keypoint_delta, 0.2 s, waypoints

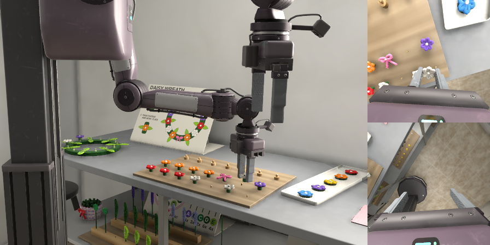R 149 104 685, 0 100 0, 9 0 -100, 110. L 188 368 1106, 0 100 0, 45 0 -89, 31. Base. Camera 434, 0 18 98, 100 -1 0

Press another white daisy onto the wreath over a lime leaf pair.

R500500500500500500500500500 L489499547500499506499499494
